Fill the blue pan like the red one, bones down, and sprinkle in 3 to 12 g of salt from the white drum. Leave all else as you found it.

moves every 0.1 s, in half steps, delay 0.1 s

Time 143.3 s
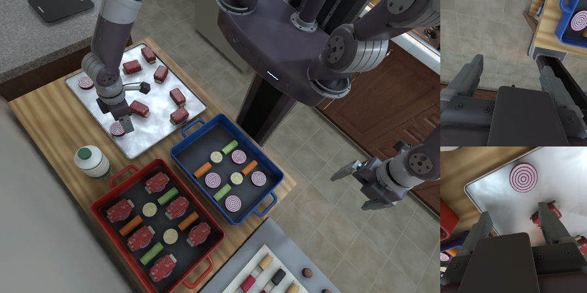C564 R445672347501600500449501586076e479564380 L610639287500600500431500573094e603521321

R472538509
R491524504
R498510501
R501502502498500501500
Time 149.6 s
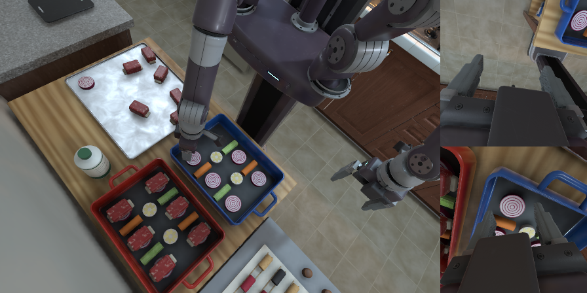C564 R501673327500600499521501598064e511558364 L610639287500600500431500573094e603521321

R412488567502494499513
R410496566503492500500
R411498568501492502500
R411498568501494502500
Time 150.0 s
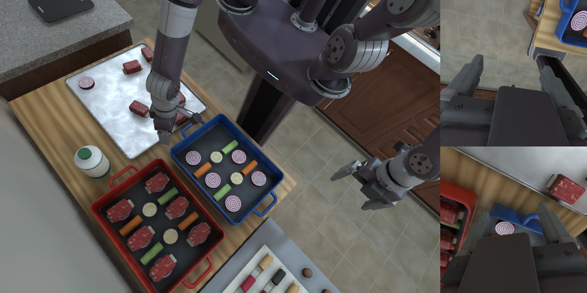C564 R482670340500600499516500599077e499553373 L610639287500600500431500573094e603521321

R411500568501494502500
R411500568501492502500
R410500566501492502500
R410500566500492500500
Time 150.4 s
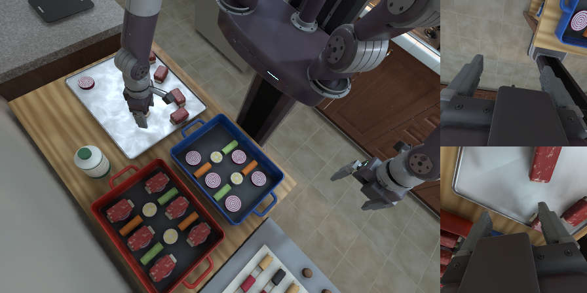C564 R462670353500600499511501599077e486553382 L610639287500600500431500573094e603521321

R410500566500492500500
R411500568501494502500
R410500566501494502500
R410500566501492502500
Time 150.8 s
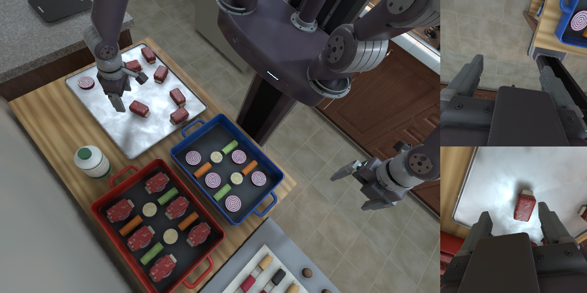C564 R442670367501600499505501600077e475556391 L610639287500600500431500573094e603521321

R410500566501492502500
R409500569501494502500
R409504569501494502500
R410508566501492502500
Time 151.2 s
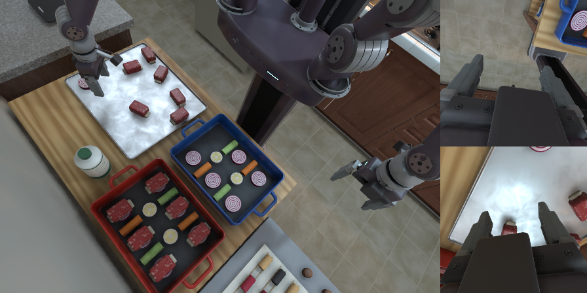C564 R422669381501600500500500600077e465562401 L610639287500600500431500573094e603521321

R418518560
R430536553500496503500
R451544538
R476540518
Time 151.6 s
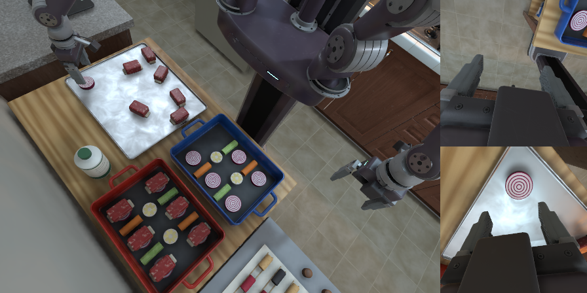C564 R403674393501600500495501600077e457576409 L610639287500600500431500573094e603521321

R493526508
R500510503501500502500
hold
hold
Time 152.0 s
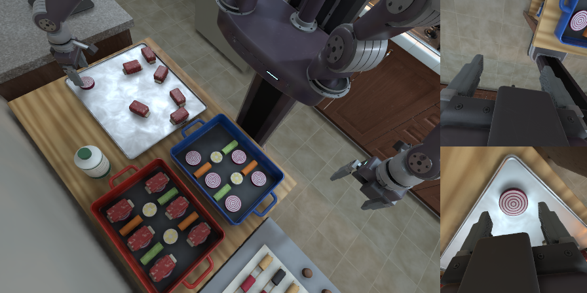C564 R400680395500600500495500600077e455583411 L610639287500600500431500573094e603521321

R501500502
R501506502
R501516502
R501530502
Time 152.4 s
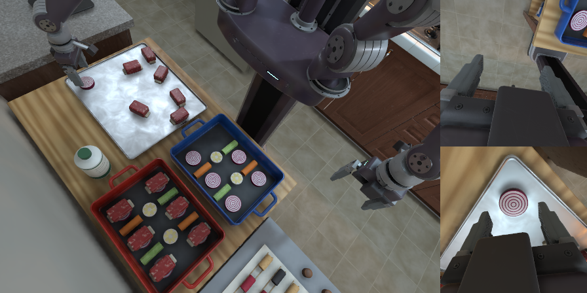C564 R400681395500600500495500600077e455584410 L610639287500600500431500573094e603521321

R501540502
R501540502
R500528500
R501516502
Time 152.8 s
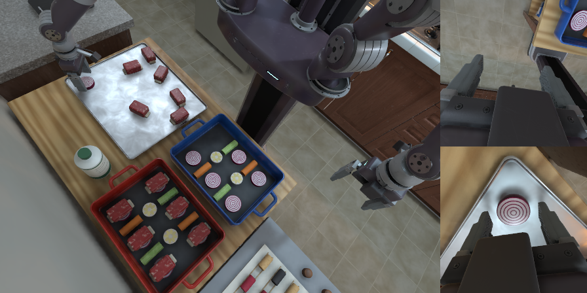C564 R400689395500600500495500600077e455592410 L610639287500600500431500573094e603521321

hold
hold
hold
R503498500500500500473
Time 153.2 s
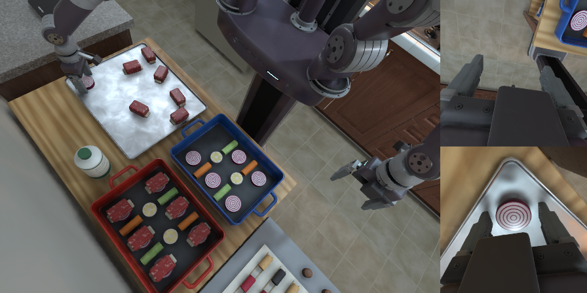C564 R400691396500600500495500600077e455594411 L610639287500600500431500573094e603521321

hold
hold
hold
hold
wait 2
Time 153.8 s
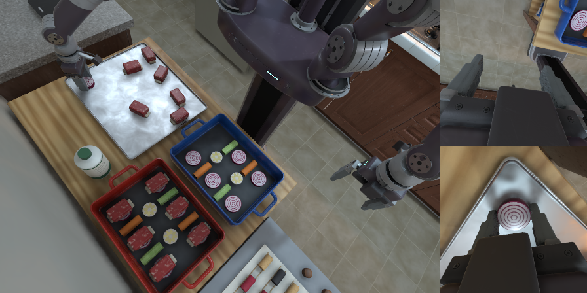C564 R400691395500600500495500600052e455594410 L610639287500600500431500573094e603521321

hold
R503498500
hold
R503498500
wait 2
R501484502
R503466500
R506440498
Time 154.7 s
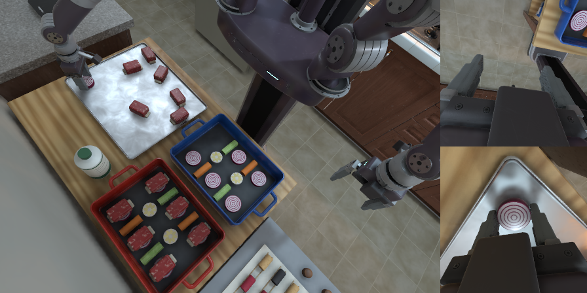C564 R400689395500600500495500600052e455593410 L610639287500600500431500573094e603521321

R514422495
R538424487
R563436477500502500500
R583458470500504500500
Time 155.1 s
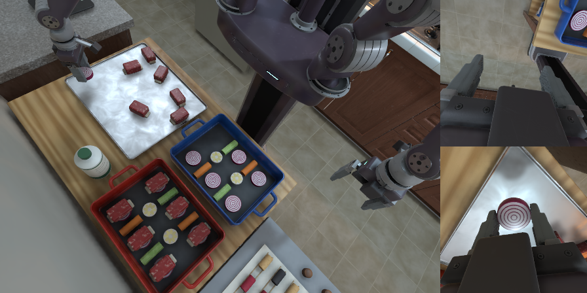C564 R406674393499600500495500600052e457576409 L610639287500600500431500573094e603521321

R598476463500504497500
R603490460500506497500
R603496460499506498500
R604498461499506498500
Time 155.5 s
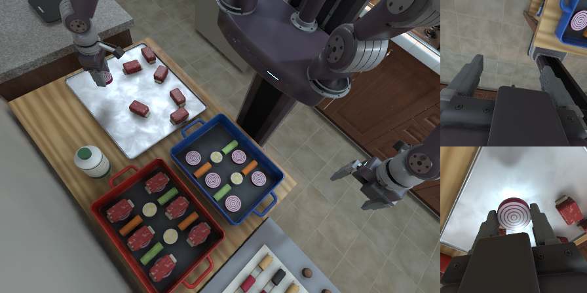C564 R426670385499600500499500600052e466560404 L610639287500600500431500573094e603521321

R604498461499506498500
R604498461499506498500e540470460 Le498500501
R604498461500508497500
R603498460500508497500
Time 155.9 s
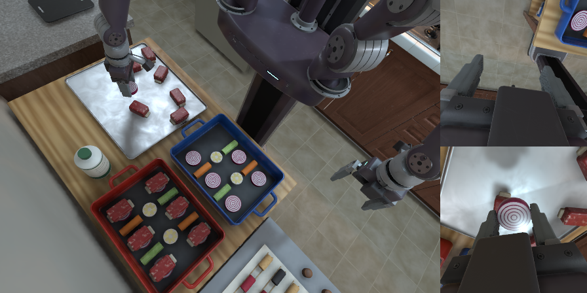C564 R449670377499600500504500600052e476552396 L610639287500600500431500573094e603521321

R604500461499506498500
R602500462500506500500
R604498461500506500500
R601498461499506498500
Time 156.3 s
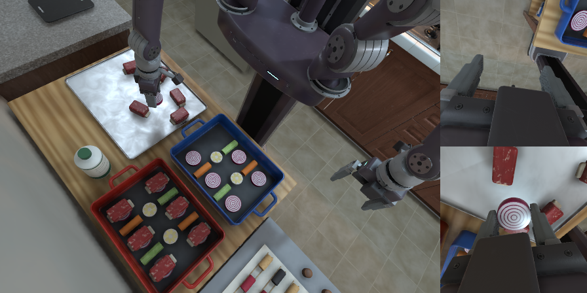C564 R472670368499600501510500600052e487548387 L610639287500600500431500573094e603521321

R601500461499508498500
R601500461499508498500
R602498462499506498500
R602500462499506498500
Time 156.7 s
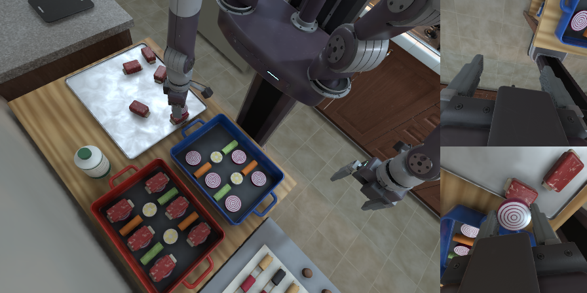C564 R494670360499600500515500599052e502546379 L610639287500600500431500573094e603521321

R601502461499506498500
R601504461499506498500
R598510463499506498500
R587530466
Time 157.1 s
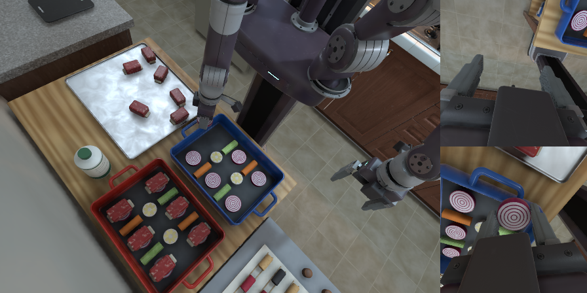C564 R516671351499600501519500598052e518547372 L610639287500600500431500573094e603521321

R575550473499502498500
R549566482
R524572492
R509558498
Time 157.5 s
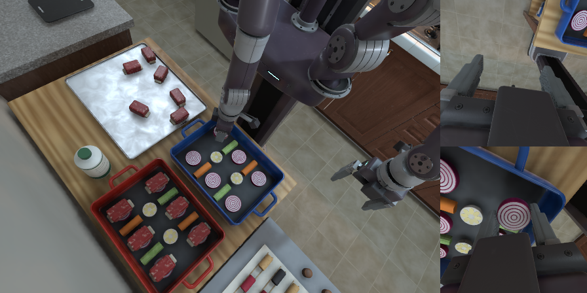C564 R530682346499600501521500598052e530556366 L610639287500600500431500573094e603521321

R504538502
R500520503
R500510503499500498500
R501504502
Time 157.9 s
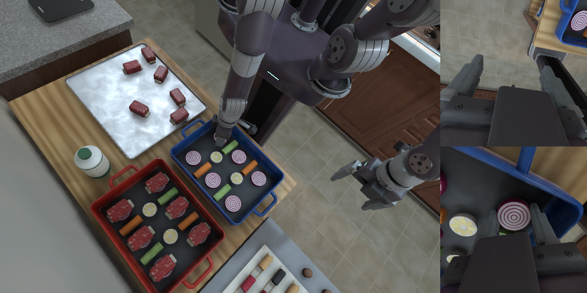C564 R530690346499600500521500598052e530565362 L610639287500600500431500573094e603521321

hold
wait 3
R500500503
R498500504
hold
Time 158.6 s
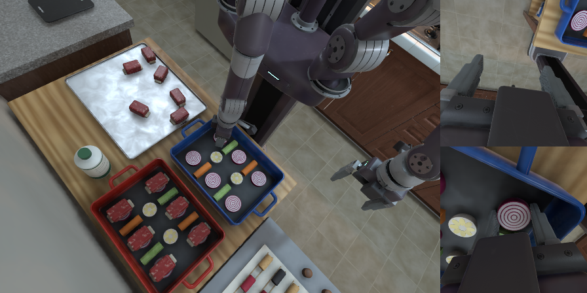C564 R531691346500600500521500598052e530566362 L610639287500600500431500573094e603521321

hold
hold
R500498503500500500511
hold
hold
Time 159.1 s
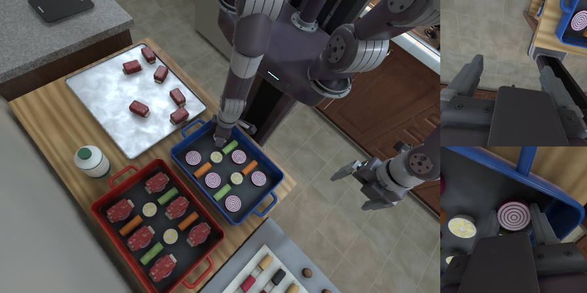C564 R530691346500600500521500598057e530566362 L610639287500600500431500573094e603521321

hold
R500492503
R500478503
R497454502
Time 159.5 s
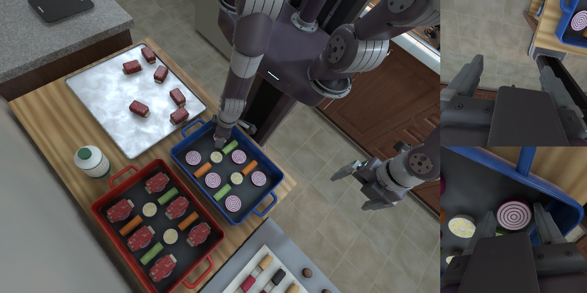C564 R530690346500600500521500598063e530565362 L610639287500600500431500573094e603521321

R492428503
R476422511500502500500
R447432520
R422452527500506500500
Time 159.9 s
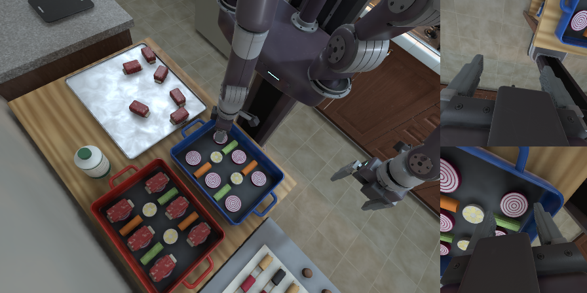C564 R528677347500600500521500598063e528553367 L610639287500600500431500573094e603521321

R406474532500510500500
R398488535501510502497
R395496537501510502500
R395498537501510502500
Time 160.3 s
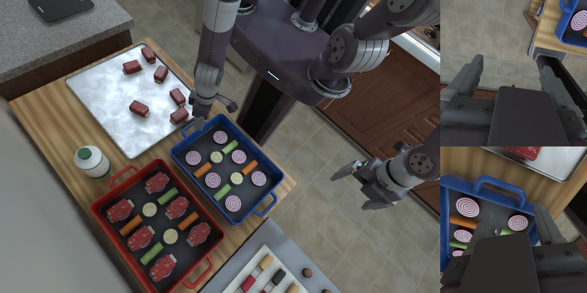C564 R508670353500600499527501596063e514546374 L610639287500600500431500573094e603521321

R395500537501510502500
R395500537501510502500
R392498537501512502500
R393502538501512502500
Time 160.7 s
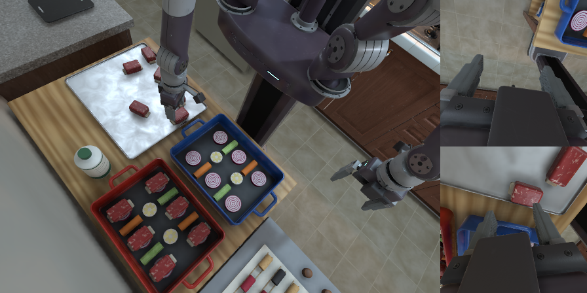C564 R485670360500600500534500594060e497547380 L610639287500600500431500573094e603521321

R392506537501510502500
R400518534501508502500
R416536531500508503500
R440544523
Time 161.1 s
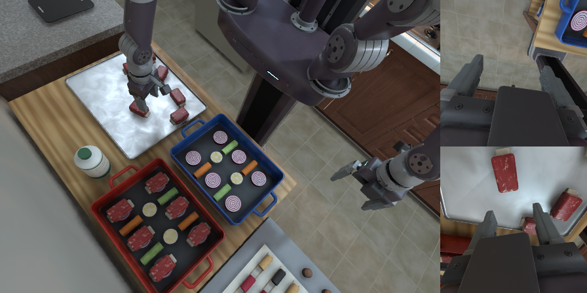C564 R462672366501600500541499591060e483552387 L610639287500600500431500573094e603521321

R470538513
R489524506
hold
R501502502500500500500
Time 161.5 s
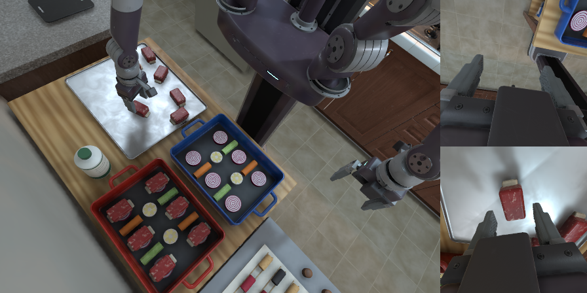C564 R453680369500600500543500590060e477560388 L610639287500600500431500573094e603521321

hold
hold
R497508502
R495520504
